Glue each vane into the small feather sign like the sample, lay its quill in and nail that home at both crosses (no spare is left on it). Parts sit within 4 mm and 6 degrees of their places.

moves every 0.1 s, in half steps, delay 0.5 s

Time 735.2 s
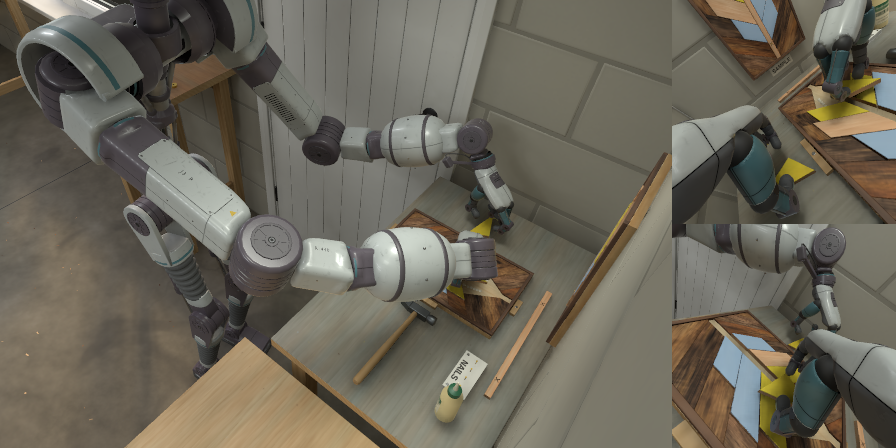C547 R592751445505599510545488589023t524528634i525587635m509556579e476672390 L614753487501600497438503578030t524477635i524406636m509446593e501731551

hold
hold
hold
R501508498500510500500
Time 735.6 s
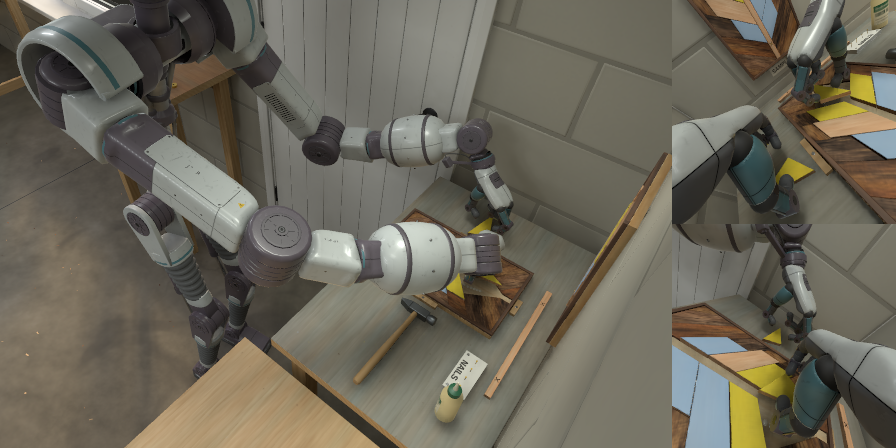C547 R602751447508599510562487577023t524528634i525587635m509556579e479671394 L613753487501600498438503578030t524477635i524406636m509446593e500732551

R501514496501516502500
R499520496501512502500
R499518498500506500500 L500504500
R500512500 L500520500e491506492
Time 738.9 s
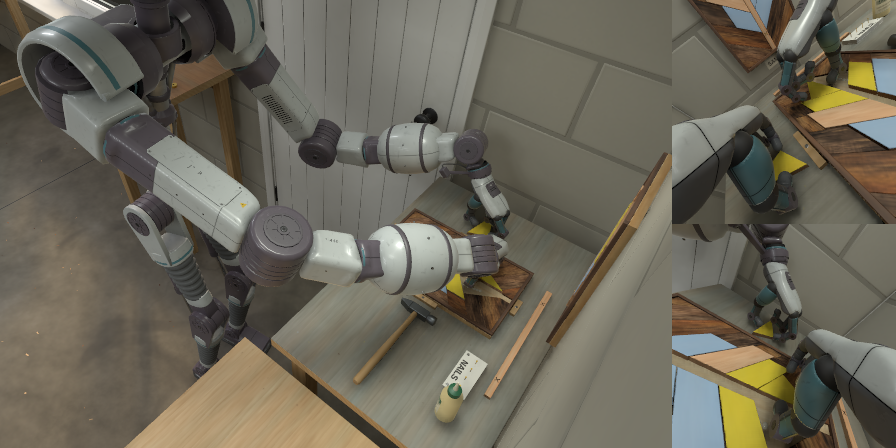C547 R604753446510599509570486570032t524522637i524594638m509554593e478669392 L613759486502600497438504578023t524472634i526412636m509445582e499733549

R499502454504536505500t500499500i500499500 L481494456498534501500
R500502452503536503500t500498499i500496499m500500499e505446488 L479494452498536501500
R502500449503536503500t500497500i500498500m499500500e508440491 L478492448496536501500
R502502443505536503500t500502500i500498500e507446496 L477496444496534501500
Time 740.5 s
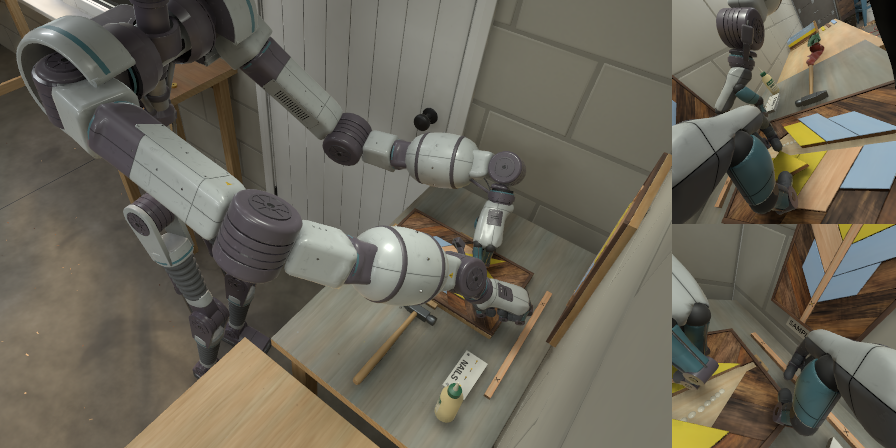C547 R605751407514598513596490476008t524538633i526579635m508554593e473650378 L598753449496599490532511594023t524472634i525412635m509445579e519714531

R500504458506534498500 L493500477498518501500e518466478
R499506467504528501500 L495502489499510502500e511482486
R499504477502520501500
R501500489500510500500 L502498501500500500500
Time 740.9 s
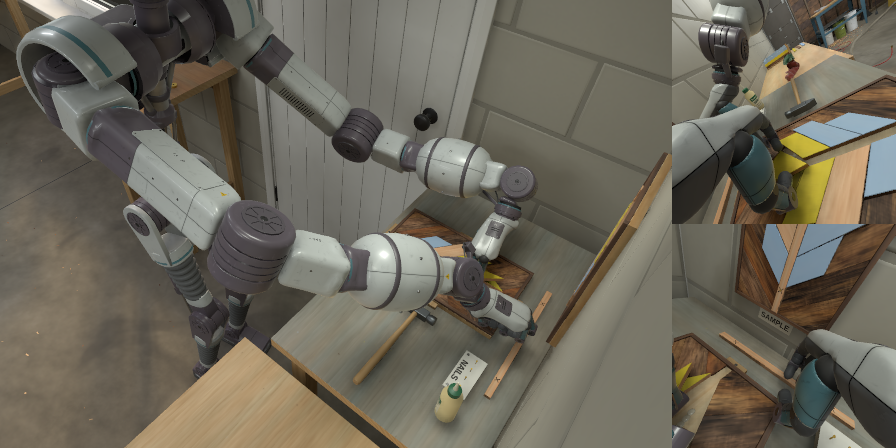C547 R606752398518597513586490451009t524537633i526579636m508554593e472654377 L594753440493599490554513583023t524472634i525412635m509445579e525705523

hold
L500500500
hold
hold
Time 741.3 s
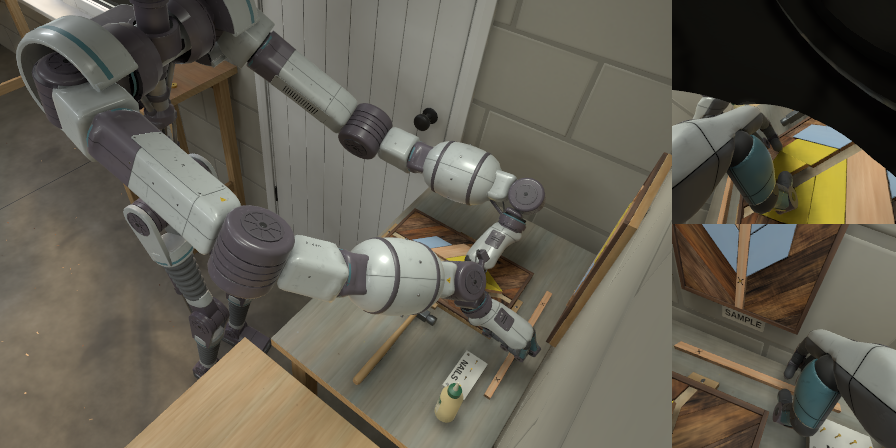C547 R606753390521597513573493432009t524537633i526579636m508554593e472656377 L593754436491599489564514576023t524472634i525412635m509445579e528700520

hold
L498502501505500496500
L496504499508500493500
L498504499510500491500
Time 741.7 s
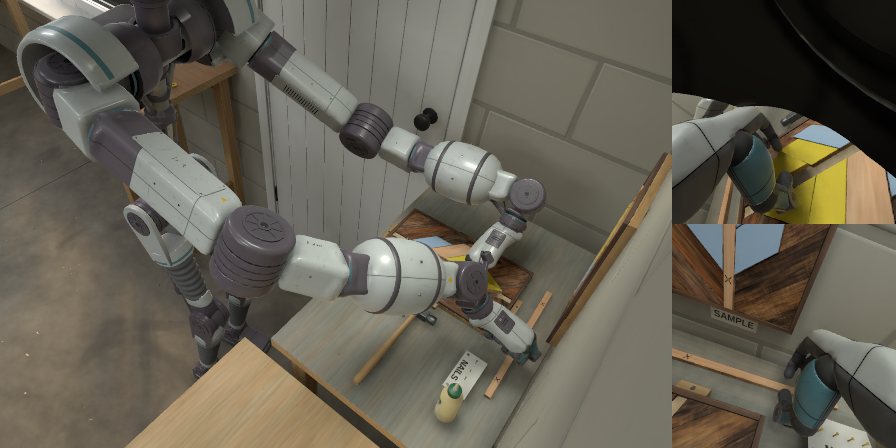C547 R606753389522597512571493430009t524537633i526579636m508554593e472656377 L593753436491599489564514576023t524472634i525412635m509445579e528700520

L499504498508498491500
L500510500
L498514501502500499500
L498510501
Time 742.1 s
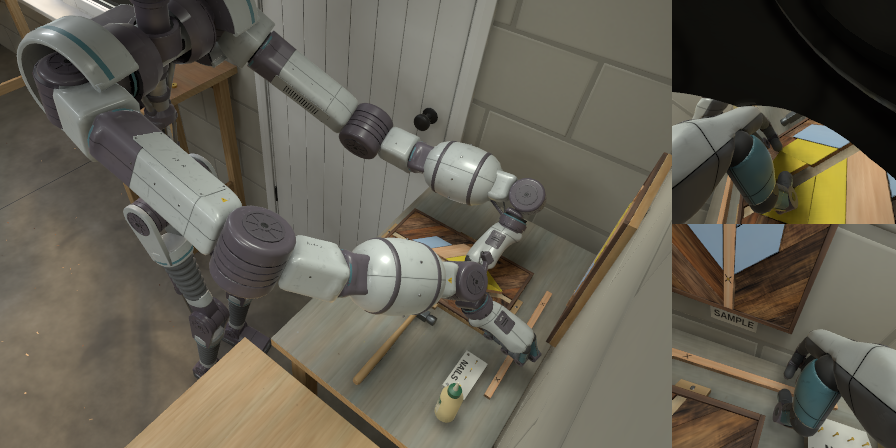C547 R606753389522597512571492430009t524537633i526579636m508554593e472656377 L593754436493599492564511576023t524472634i525412635m509445579e528701521

L498502499
L498500494
L498502492t501492498i501509497
Lt500497499i500503499
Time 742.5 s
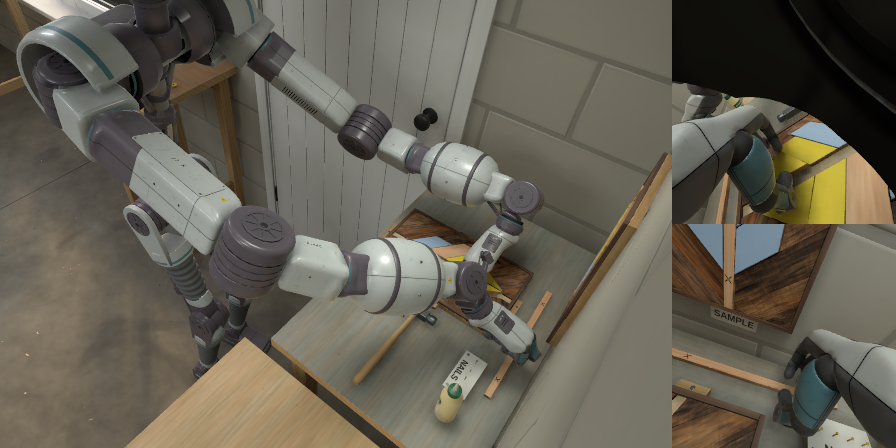C547 R606753389522597512571492430009t524537633i526579636m508554593e472656377 L592756436497600496564505577023t524472634i525412635m509445579e527702521

Lt500501500i500499500
L499500498
R500500500 Lt500501500i500498500
Lt500503500i499496500m500501504
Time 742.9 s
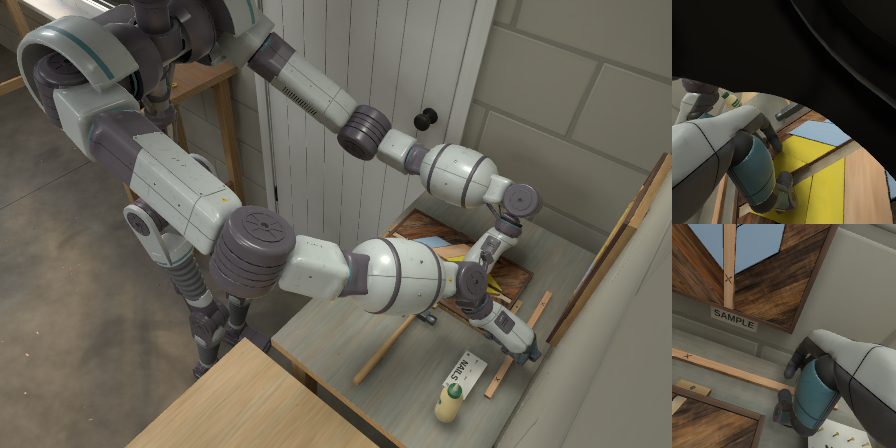C547 R606753389522597512571492430009t524537633i526579636m508554593e472656377 L592756435497600497564505577023t524472634i525412635m509445579e527702520

Lt500506504i499494503m500502508
Lt500504503m500501510
Lm500500508
Lm500499506
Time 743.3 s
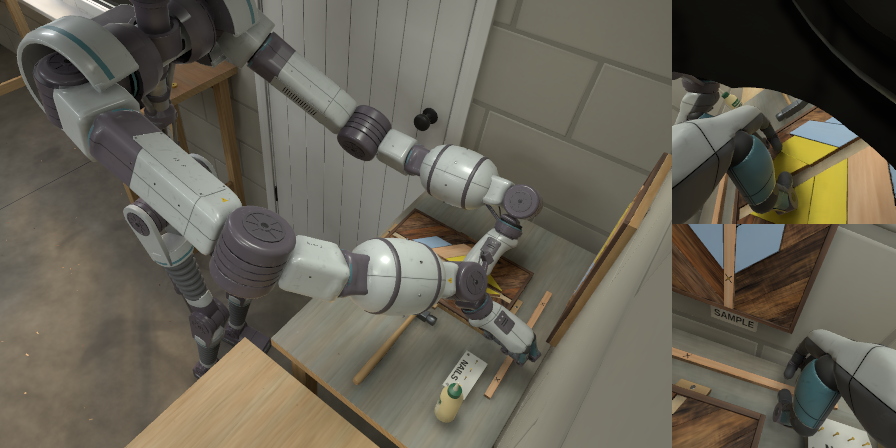C547 R606753389522597512571492430009t524537633i526579636m508554593e472656377 L592757435497600497564505577025t523473634i525412635m509445579e527701520

hold
hold
R508500498494500493500 L503476503m500500501
R515500495488500489500 L511452507500498500500t501498496i501501497e513486515
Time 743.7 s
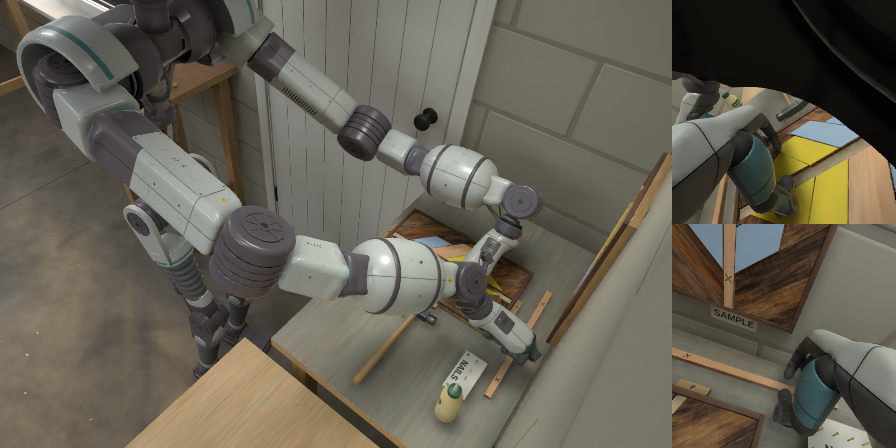C547 R606753389522597512571492430009t524537633i526579636m508554593e472656378 L592757435497600497564505577032t523478637i524406638m509446588e527701520

R515502495488500489500 L528438519502494499500t500498499i500501499e523476522
R513500496489500491500 L546438534502488499500t500494499i500506499m500500498e526470524
R508504498494500493500 L556438542502486499500t500499500i500501500m500500501
L563434544501486498500t501496499i501504498m500500499
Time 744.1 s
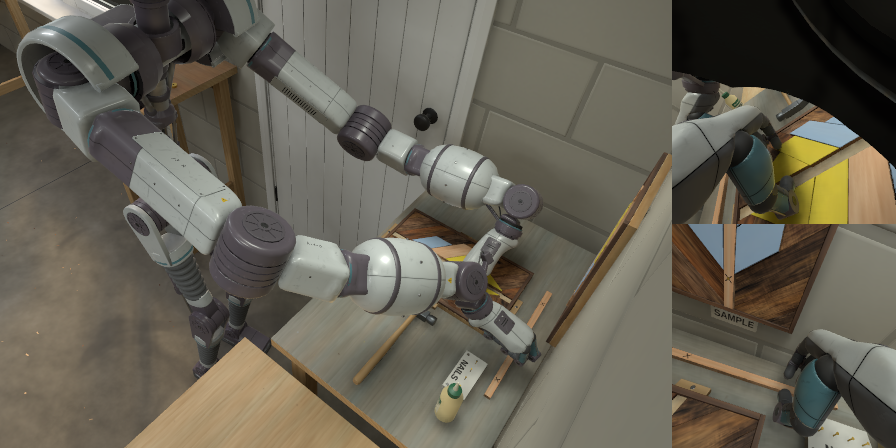C547 R607753389522597511571492430009t524537633i526579636m508554593e472657378 L592756435497600497564505577032t523478637i524406638m509446592e527701520

L563436544502486499500t501493499i501507497m500500496
L561438544502484499500t501489497i502512495
L561436544502484499500t500504499i500496500m500500502
L558438541503484497500
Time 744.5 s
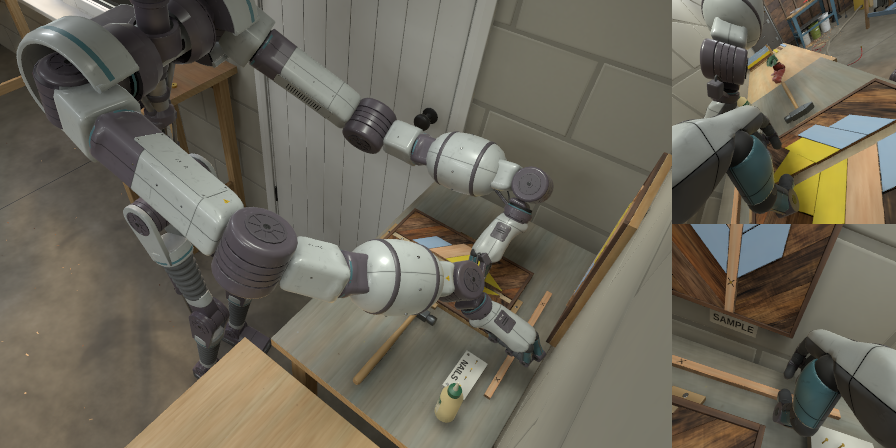C547 R610753388529595504570481431009t524537633i526579636m508554593e473659379 L599744440498600498559503581026t524474635i524409637m509446592e532695525

L548452534503488497500
L532466524502492499500
L516484512
hold
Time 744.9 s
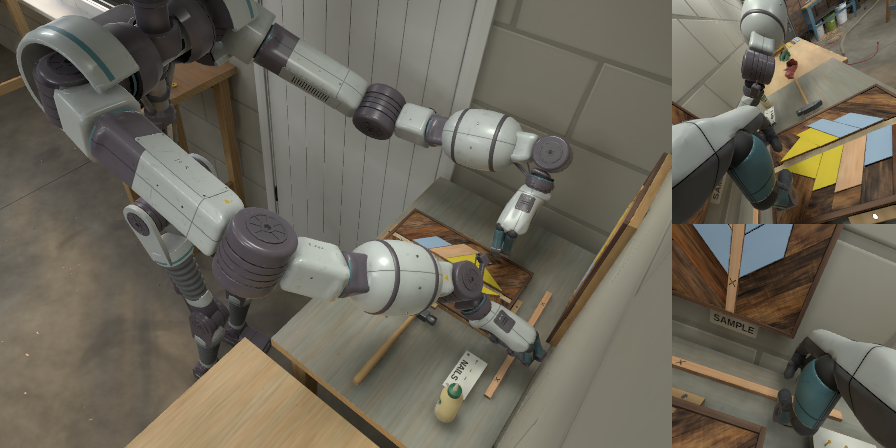C547 R610753388531595504570480431009t524537633i526579636m508554593e472659379 L613729449499600499550502587014t525466633i526418633m509446588e539686528

L500500500
hold
hold
L500500500
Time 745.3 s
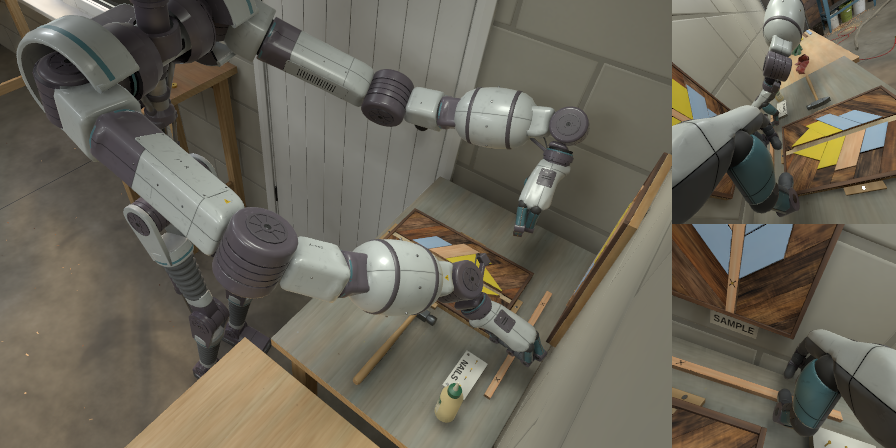C547 R610753388530595504570480431009t524537633i526579636m508554593e472659379 L621720456499600500543500590028t524475633i525409635m509446593e542679529

R498508501
R499524502
R499534502
R501532502
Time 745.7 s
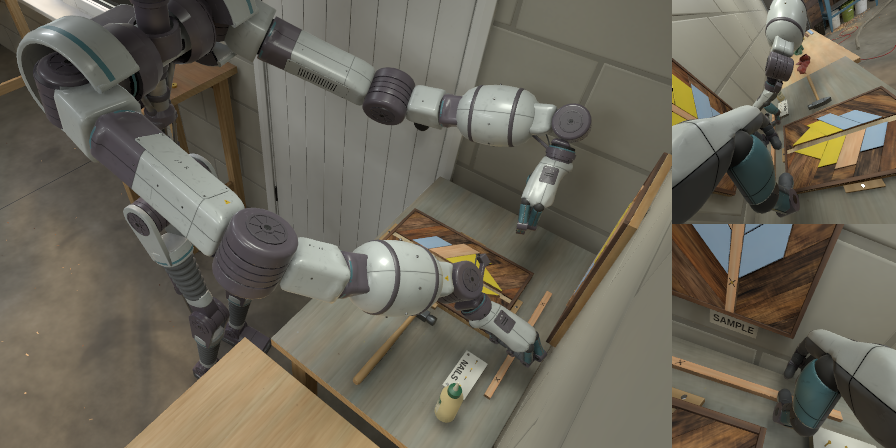C547 R610753388531595504570480431009t524537633i526579636m508554593e472659379 L622720456499600500543500590028t524475633i525408635m509446593e542679530

R500518500
hold
L500500500500498500500
R500502500
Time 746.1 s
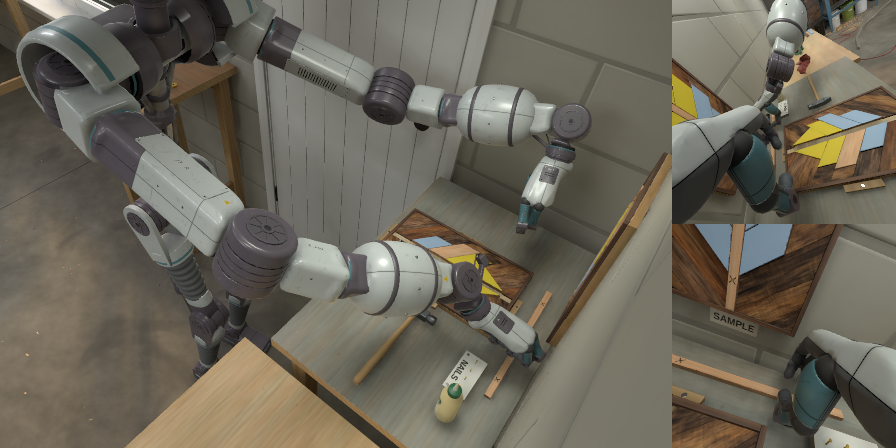C547 R610756388530595504570480431009t524537633i526579636m508554593e473662381 L622720456499600500543500590028t524475633i525408635m509446593e542679529

Rt500504500i500496500
Rt500505500i500495500
Ri501494500
Rt500503500i501494499
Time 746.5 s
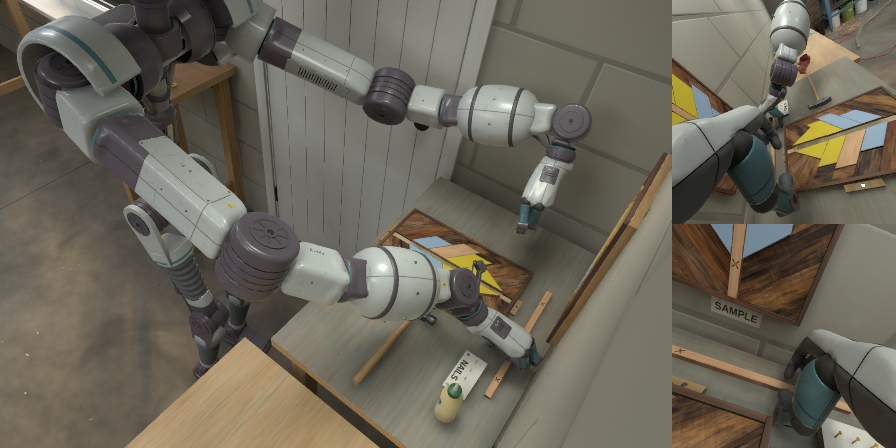C547 R610759388531595504570480431009t524537633i526579636m508554593e473664381 L622720456499600500543500590028t524475633i525408635m509446593e542679530

Ri501494499
Rt500498500i500499500
Rt500502498i500496498m500500498
Rt501507496i501494496m500499496
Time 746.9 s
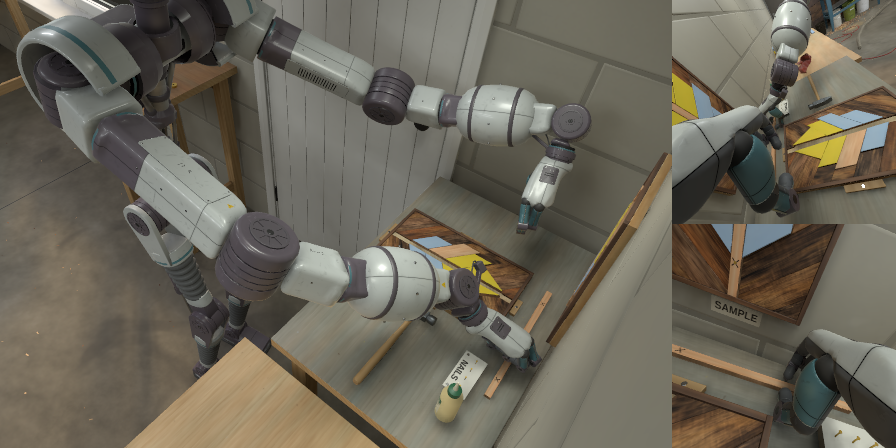C547 R610760388531595504570480431003t524541633i526575636m508554593e473664381 L622720456499600500542500591028t524475633i525408635m509446593e542679530

R500500500t501509496i502491495
Rm500500496
Rt501511496i502490495m500500496
Rm500500496
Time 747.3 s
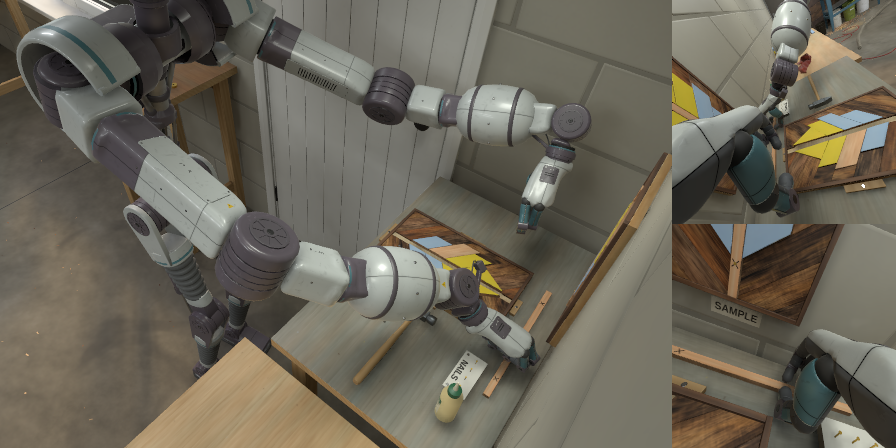C547 R610760388531595504570480431001t524541633i527572636m508554593e473664382 L622720456499600500542500591028t524475633i525408635m509446593e542679530

Rt501511495i501490495m500500496
hold
Rm500500496
R500488500t502514493i503487493e503484497
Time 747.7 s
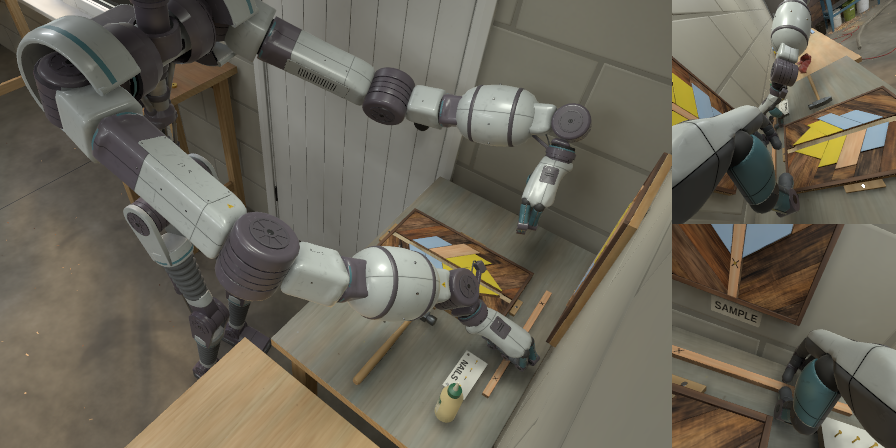C547 R610760388531595504570480431001t524541633i528571635m508554588e473664381 L622720456499600500542500591028t524475633i525408635m509446593e542679530

R500462500m500501497
R501438502t502515492i502486493
R496430507m500501498
R485444521500492500500e488458472
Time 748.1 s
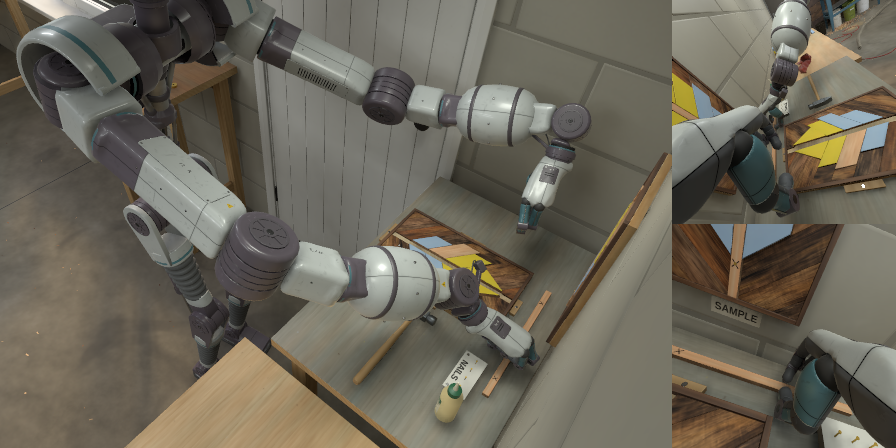C547 R610759388531595504570480431001t524541634i527571635m508554583e473664381 L622720456499600500542500591028t524475633i525408635m509446593e542679530

R477460536499480498500
R471478548499470496500 L500500500
R466486560498464494500
R462490568498462494500e469486467
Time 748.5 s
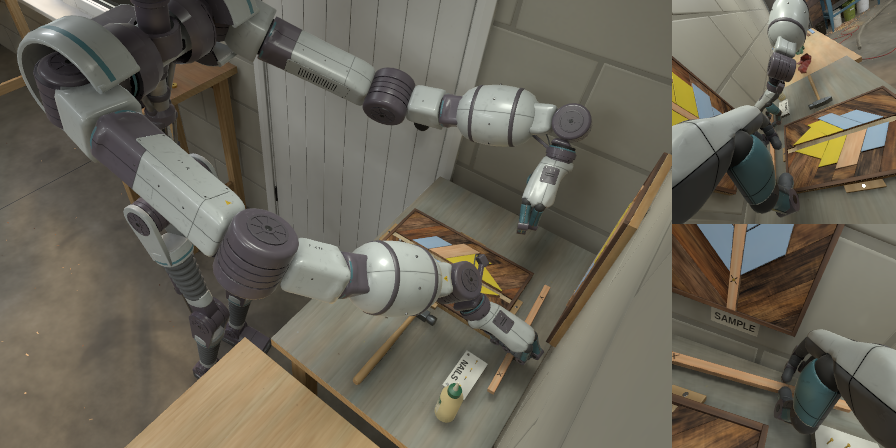C547 R610750388531595503570480431001t523541634i527571635m508555580e472657377 L622720456499600500542500591028t524475633i525408635m509446593e542679530

R460490568499462496500e472484471
R462490570501462496500e474488476
R466494567501462496500e478494482
R471496565499462496500i502490496m500501500e485494486
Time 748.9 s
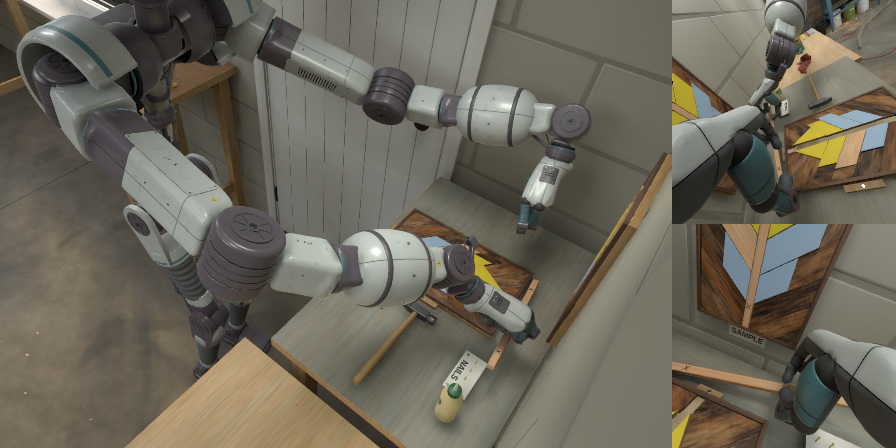C547 R605743397532594507579477443001t524541634i527571636m508555579e466652370 L622720456499600500542500591028t524475633i525408635m509446593e542679530

R476500561499462496500t501518489i501493499e493494492
R484504559501462496500e499496498
R491502553500462494500i500496501e506494505
R495506545500462494500
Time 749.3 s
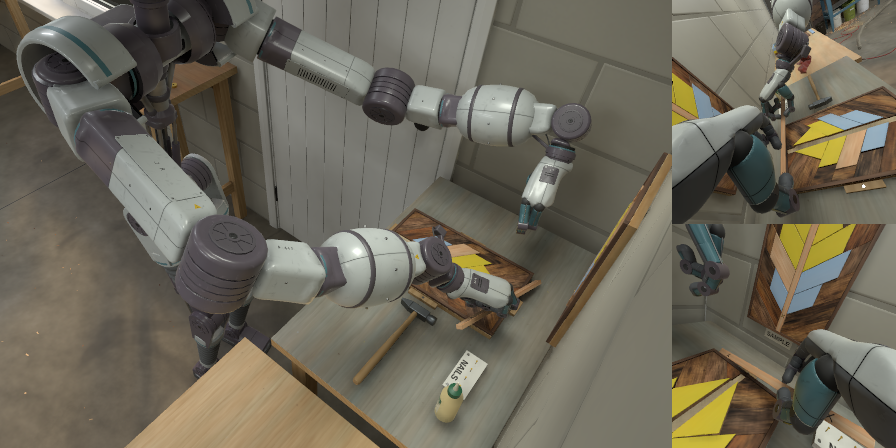C547 R596740412533593514590473467001t525539636i528567633m508555579e460649365 L622720456499600500542500591028t524475633i525408635m509446593e542679530

R500508535503464495500
R504508526505464496500t503519488
R507506523505462496500
R509508522503462495500
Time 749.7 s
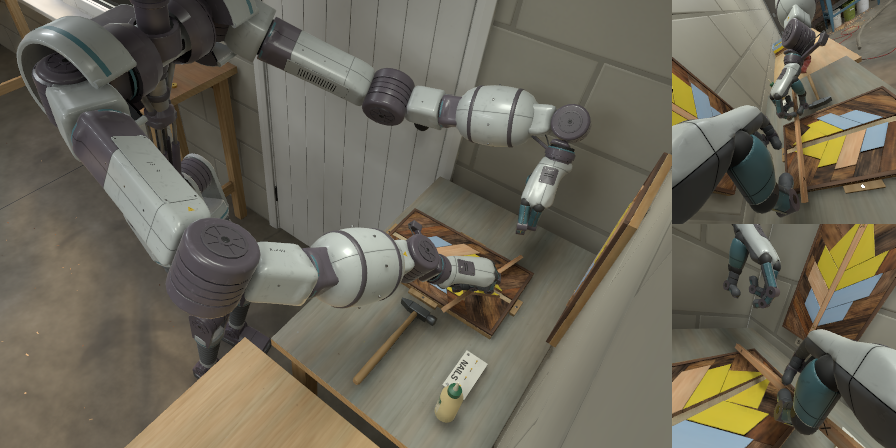C547 R592740425531592522595469493001t523539636i528565631m508556579e460648364 L622720456499600500542500591028t524475633i525408635m509446593e542679530

R509508522503464495500
R509510522503464495500
R513510521503464495500t504519487i500496502
R515512521503464497500
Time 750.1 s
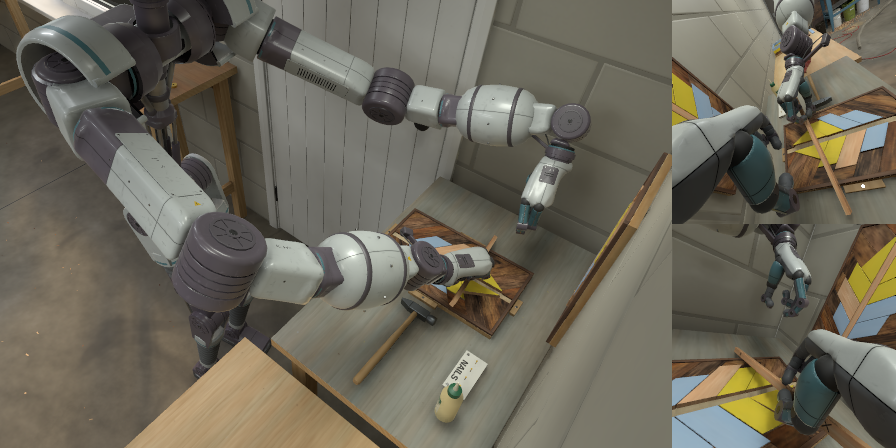C547 R591742433528591531592466519001t523539636i528566632m508556579e464647367 L622720456499600500542500591028t524475633i525408635m509446593e542679530

R515512521503464497500
R515512521503468495500
R511512516501476496500
R507506508501484498500
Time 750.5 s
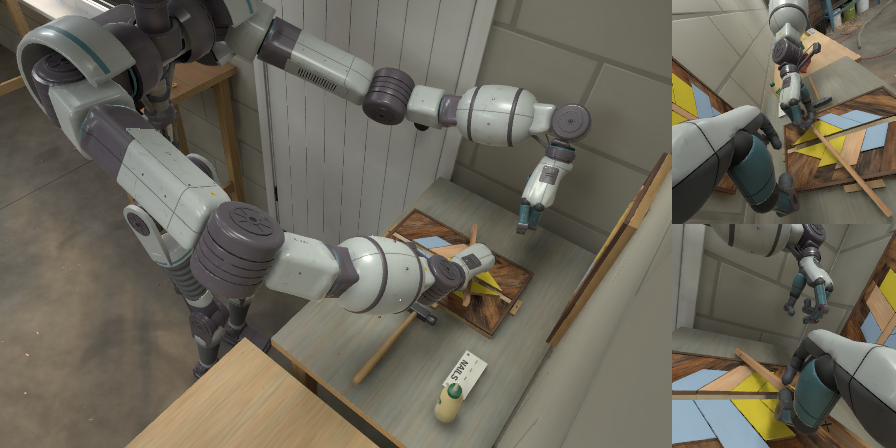C547 R593743439522589539582462542001t523539636i528566632m508556579e471649374 L622720456499600500542500591028t524475633i525408635m509446593e542679530

Rt500520486i500496501
hold
hold
hold
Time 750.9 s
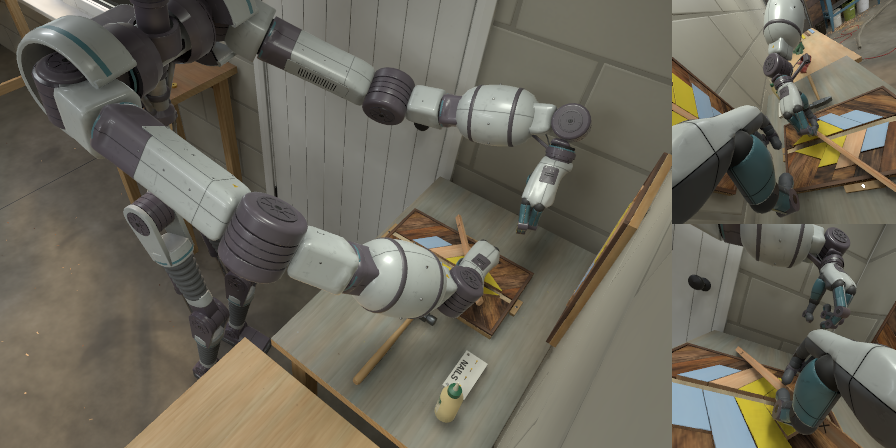C547 R595746443514588545568458560002t526539637i528566633m508556579e478654385 L622720456499600500542500591028t524475633i525408635m509446593e542679530

R500504500501502510500
R498508501504506520500e508502512
R498510501508508527500e508510514
R495514497510510533500e510514518
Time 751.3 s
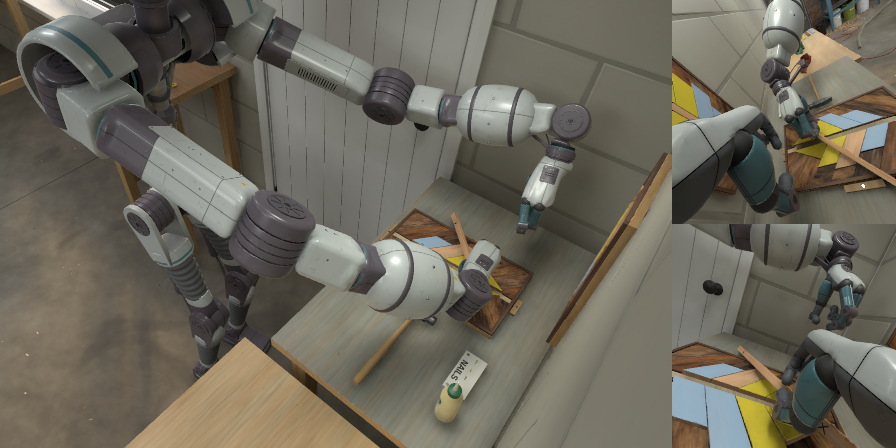C547 R596746444513588547565457563002t526539637i528566633m508556579e479656387 L622720456499600500542500591028t524475633i525408635m509446593e542679530

R495516497510510535500e511516522
R498512499510510533500e509516522
R496514499509508531500e509522524
R494514500509508529500t501519487i501492497e510522526
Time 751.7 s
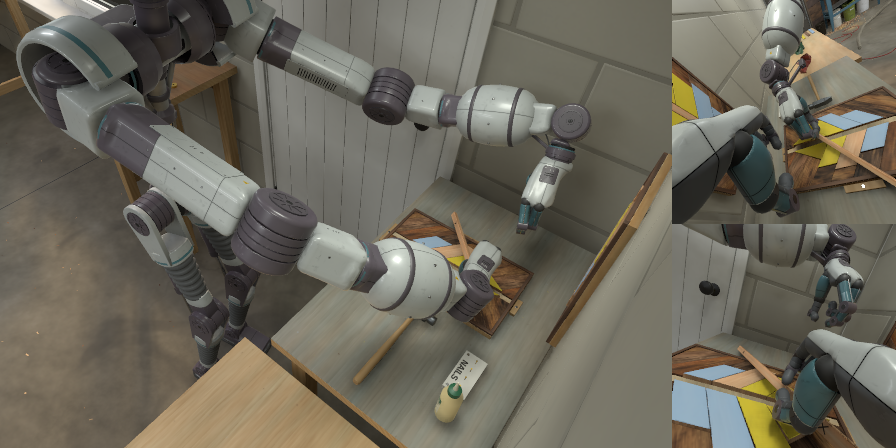C547 R595747444506587549571462560002t526539637i528566633m508556579e480657389 L622720456499600500542500591028t524475633i525408635m509446593e542679530

R496510499510506526500t502514493i504482490e509524531
R495508497510506526500t500503504i504482488e508530533
R493516498509506524500e508532533
R498512499508504519500
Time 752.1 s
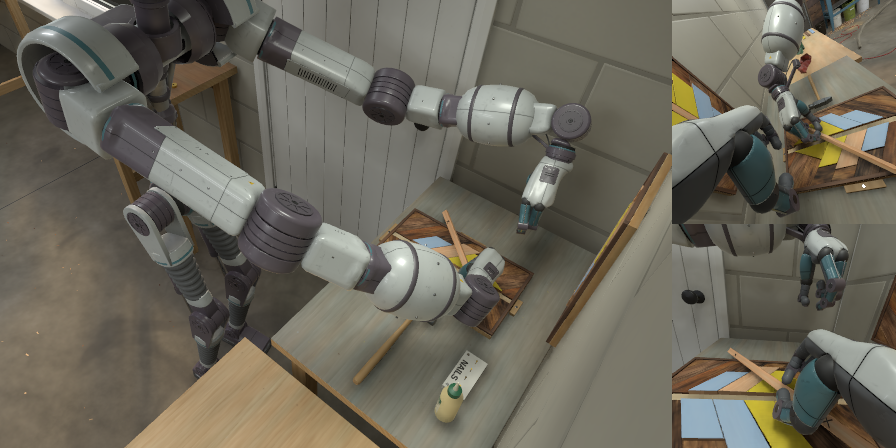C547 R594750444488582556583477551000t525543633i526572638m508556579e483661394 L622720456499600500542500591028t524475633i525408635m509446593e542680530

hold
Rt501500505i503485489
R498500501t500496507i502489492
Rt500497507
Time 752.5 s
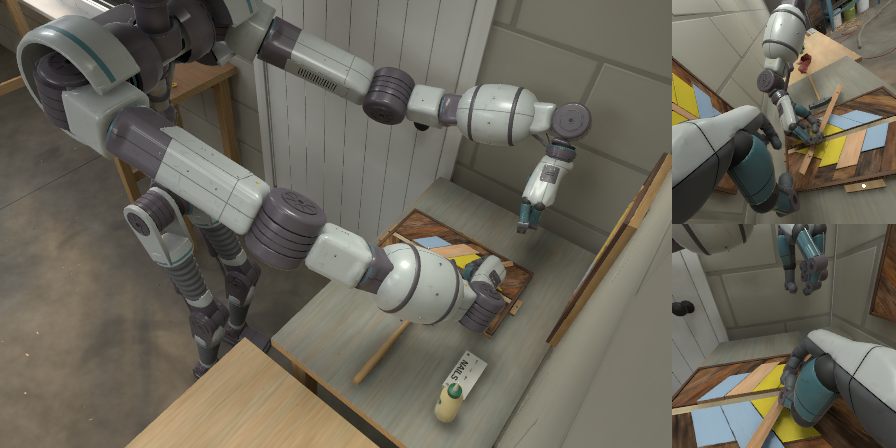C547 R592752444475574562588491546000t525559622i528568638m508556579e484667400 L622720456499600500542500591028t524475633i525408635m509446593e542679530

Ri503488491
Rt501499506i503486490
R498484499t501500505i503485489
R493462496
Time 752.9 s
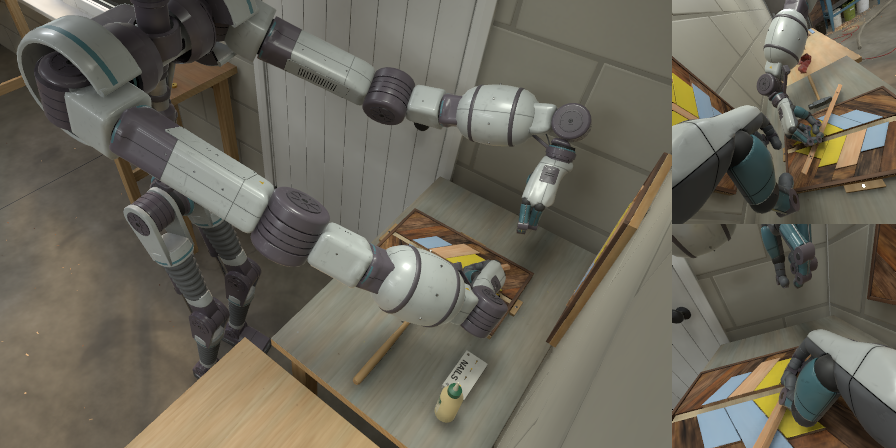C547 R591753444472571564589495545000t525559623i528567638m508556579e485669403 L622720456499600500542500591028t524475633i525408635m509446593e542679530

R492458494498492494500t500496506i501488490m500499502
R491478498494480487500t500488508i501500495m500499507
R493496504491472484500t499480509i498510497m500497510
R496496501490470482500t499480509i498512498m500499510
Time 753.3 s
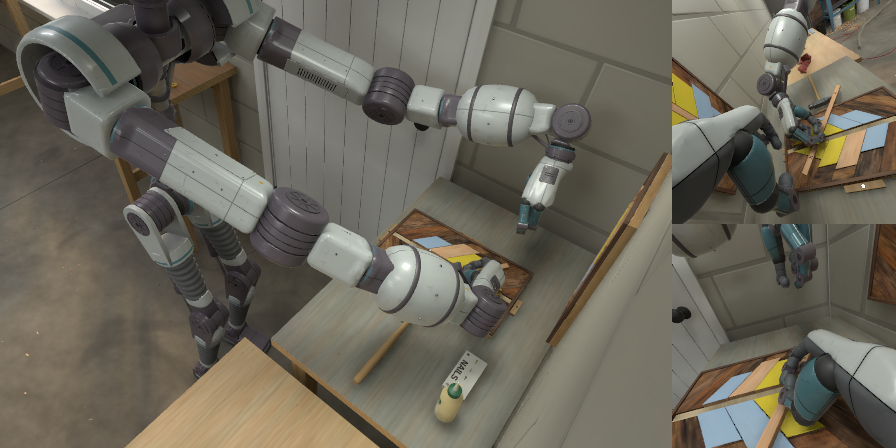C547 R591753444472571564589495545000t526560623i530567639m508556579e485667401 L622720456499600500542500591028t524475633i525408635m509446593e542679530

R498494499490470482500t499484507i498508498m500500507
R494496500490470482500m500501504
R489498499490470482500
R491496498490470482500
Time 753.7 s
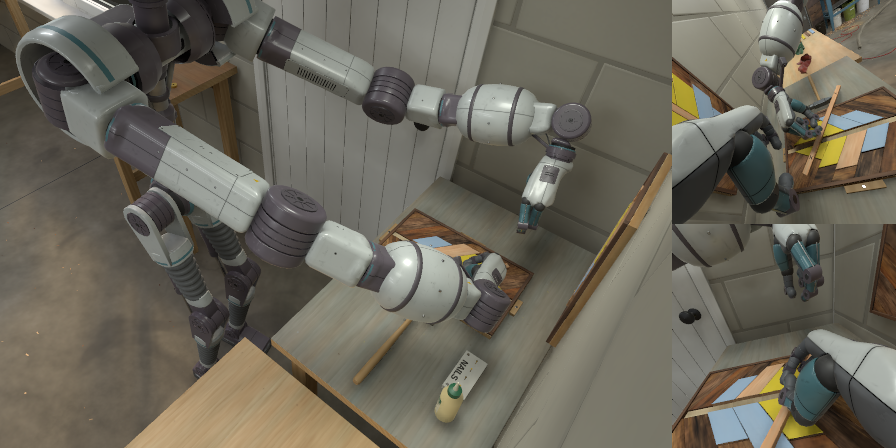C547 R589747443471575560584491553000t526558623i528569638m508555584e485663400 L621720456499600500542500591028t524475633i525408635m509446593e542679530

R491498498490470482500
R490502501490470482500
R489500499490470482500
R489498497490470482500
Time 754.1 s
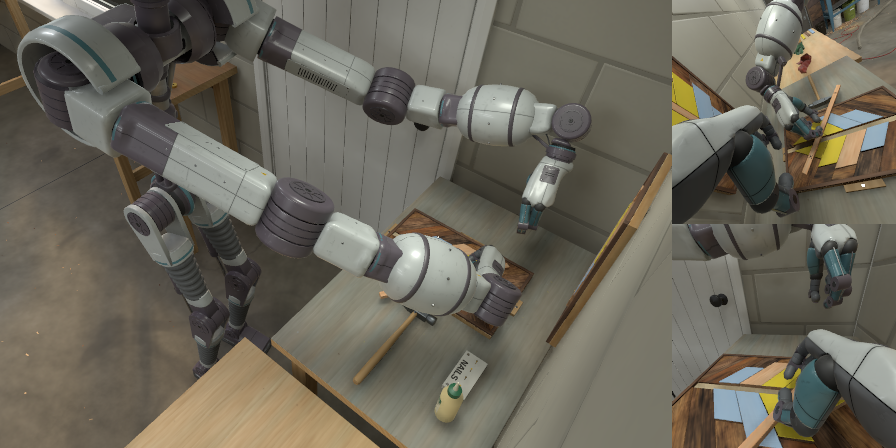C547 R588746442470583547569484571008t524538633i526579635m508554592e488664406 L622720456499600500542500591028t524475633i525408635m509446593e542679530

R489498497490470482500
R487502498490470482500
R487502498490470482500
R489500497490470480500
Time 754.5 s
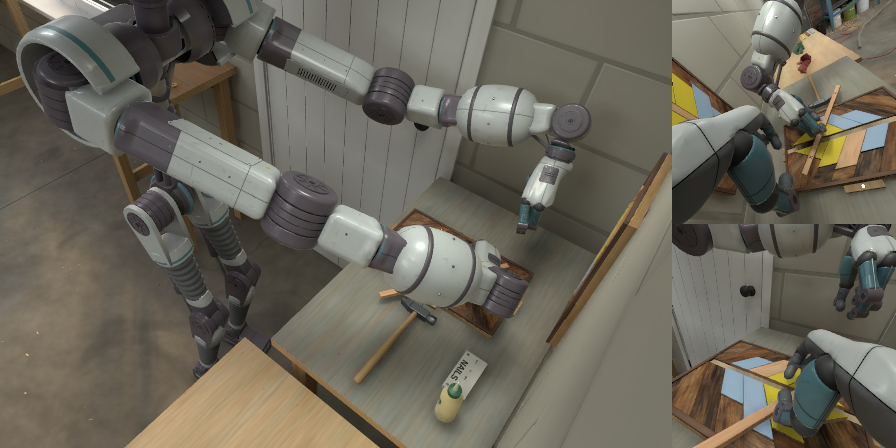C547 R586747442473590535549481585009t524538633i526579635m508554593e490663409 L622720456499600500542500591028t524475633i525408635m509446593e542679530

R489498497490470480500
R487500498490470482500
R489500499490472482500
R489500499490472482500
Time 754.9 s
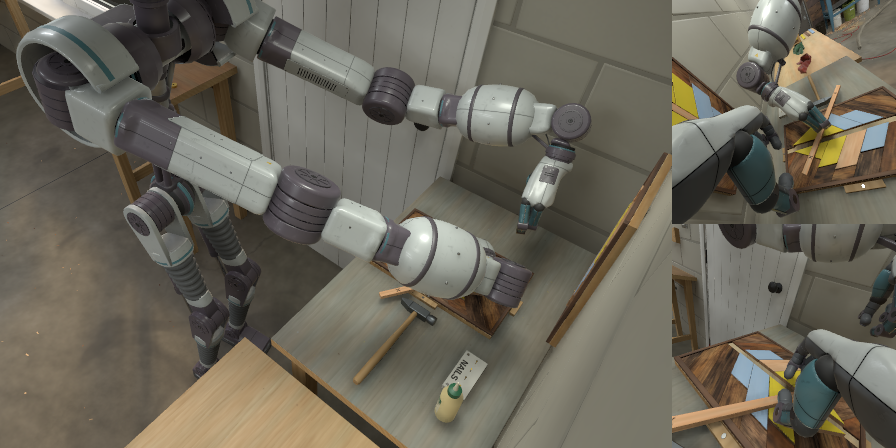C547 R584747440480595523526482595009t524538633i526579635m508554593e490659408 L622720456499600500542500591028t524475633i525408635m509446593e542679530

R489500497494476485500
R491500497495482489500
R495502497496488495500
hold
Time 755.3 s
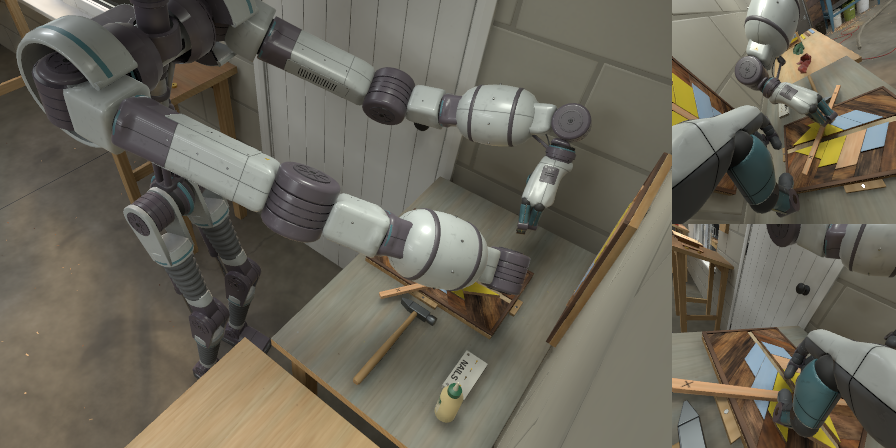C547 R582747439490599513502487599009t524538633i526579635m508554593e490653404 L622720456499600500542500591028t524475633i525408635m509446593e542679530

R501500502500500500500
hold
hold
hold
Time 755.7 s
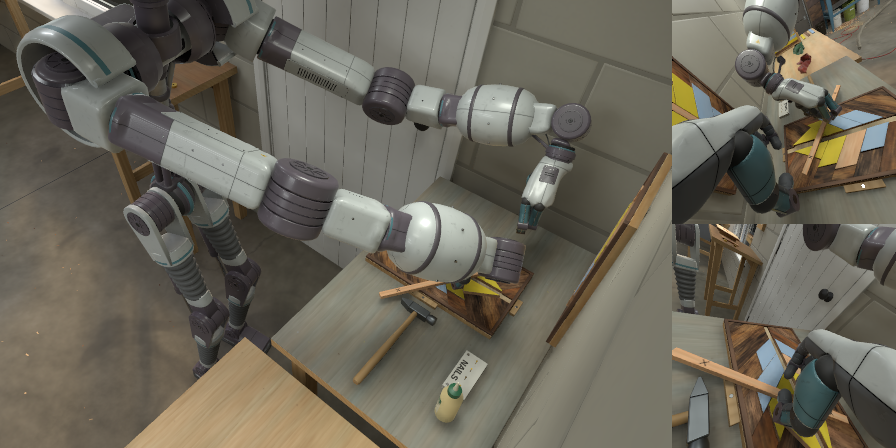C547 R580747439499600507485493599009t524538633i526579635m508554593e489650402 L622720456499600500542500591028t524475633i525408635m509446593e542679530

hold
R498514501
R496526501500498500500
R496528501
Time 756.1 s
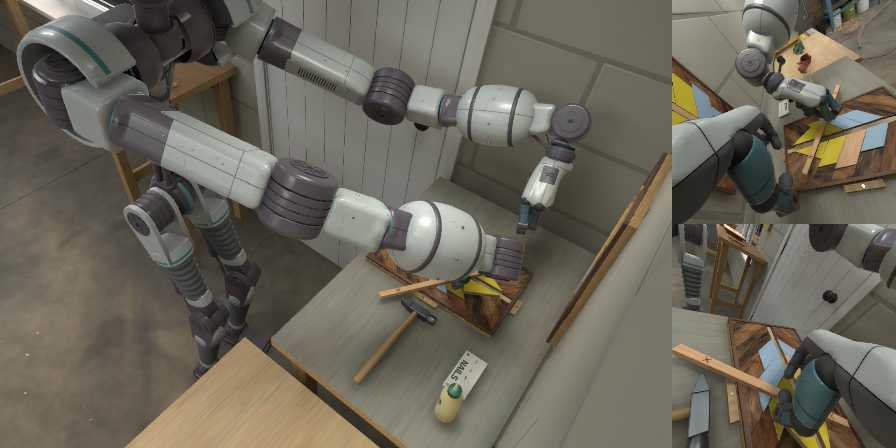C547 R581747439500600507484493598009t524538633i526579635m508554593e489650402 L622720456499600500542500591028t524475633i525408635m509446593e542679530

R498518501
R500514500
R500514500
hold
R500504500
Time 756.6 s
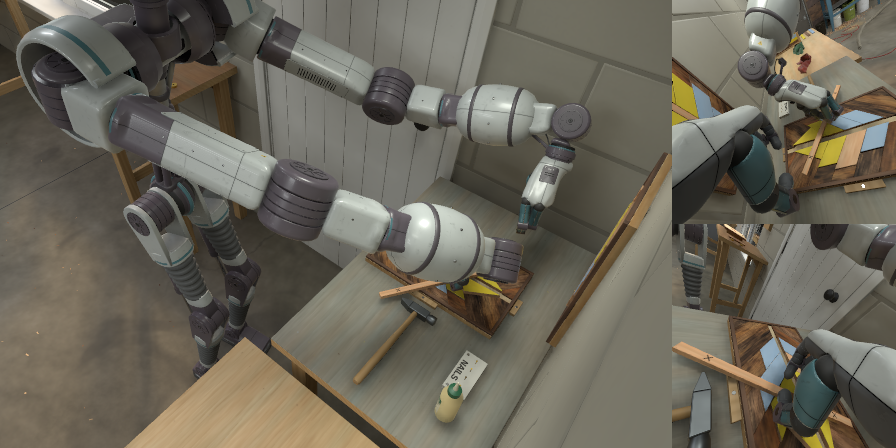C547 R580751439499600507483493598009t524538633i526579635m508554593e489653403 L622720456499600500542500591028t524475633i525408635m509446593e542679530

Rt500503500i500499500
Rt500506500i500495500
hold
Ri501495500
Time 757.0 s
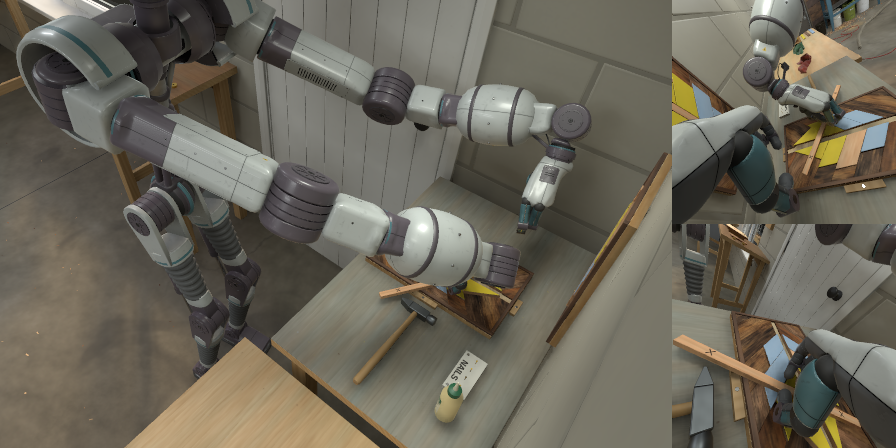C547 R580754439499600507483493598009t524538633i526579635m508554593e490655404 L622720456499600500542500591028t524475633i525408635m509446593e542679530

Rt500502500i501495500
Rt500502500i501495500
R500500500t500499499i500499499
Rt501504497i501496497m500500497
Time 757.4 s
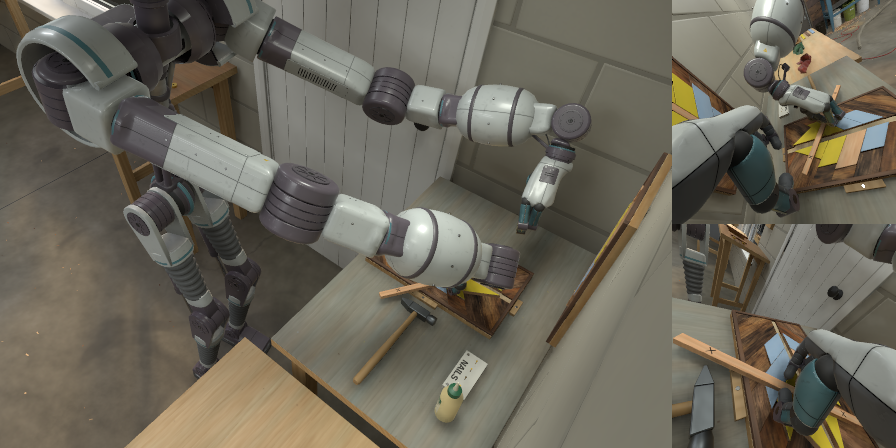C547 R580754439500600507483493598003t524541633i526576635m508554593e490655404 L622720456499600500542500591028t524475633i525408635m509446593e542679530

Rt501508495i501492495m500499496
Rt501509496m500500496
Rt501510496i501490496m500500496
Rm500500496
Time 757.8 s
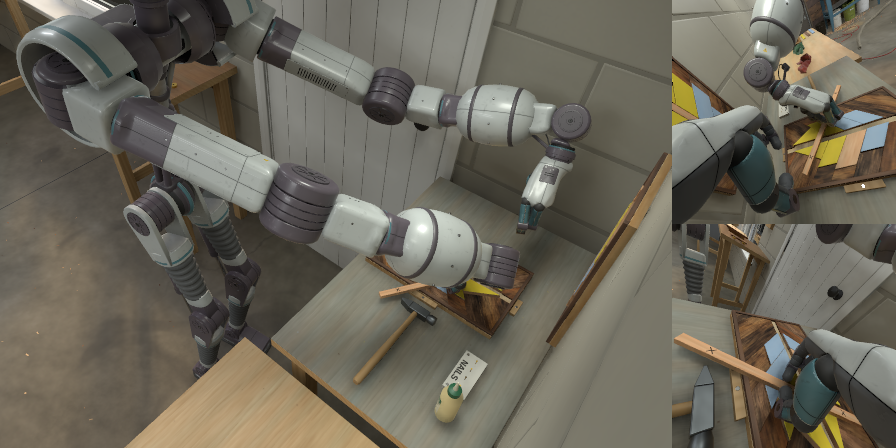C547 R580754439500600507483493598000t524543634i527573636m508554593e490655404 L622720456499600500542500591028t524475633i525408635m509446593e542679530

Rt502511495i502490495m500500496
Rm500500496
hold
R500498500t502513494i502489494m500500496
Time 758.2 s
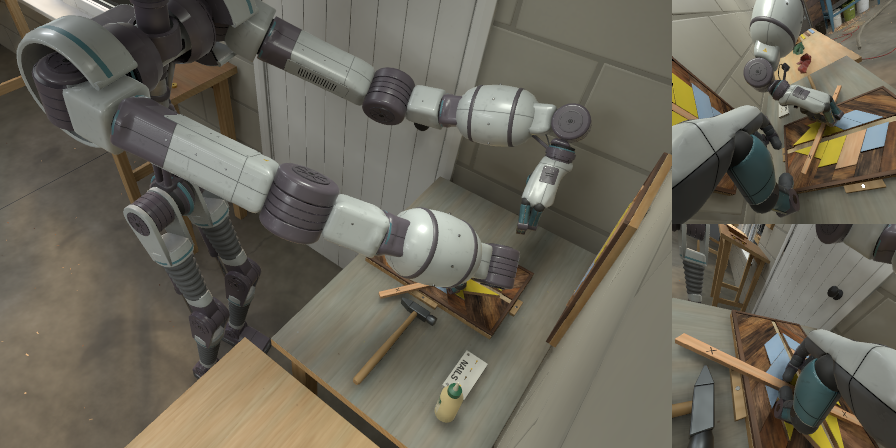C547 R580754439500600507483493598000t524543633i527572635m508554588e490655404 L622720456499600500542500591028t524475633i525408635m509446593e542679530

R500490500t502514493i502488493
R500480500t502515493i502487493m500501497
R501476502500502500500
R502480506502506499500m500502499
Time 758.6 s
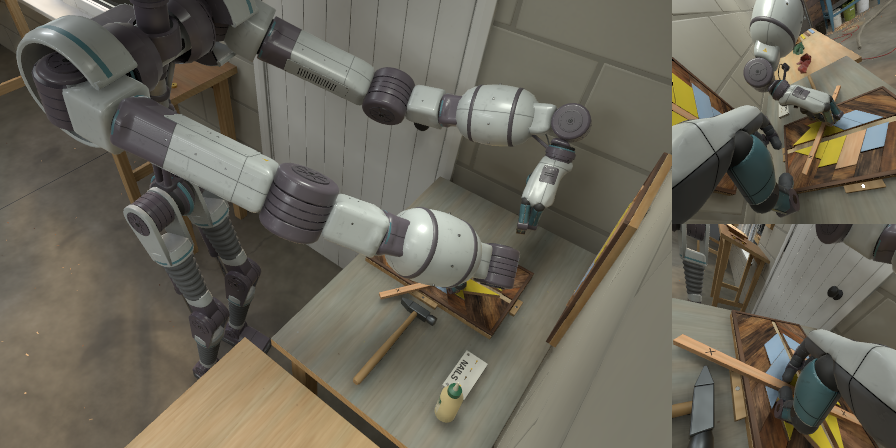C547 R580754439500600507483493598000t524542633i527572636m509554583e490655404 L622720456499600500542500591028t524475633i525408635m509446593e542679530

R505488509504516499500
R505492509506524498500
R505494509510530497500
R506494513510534497500
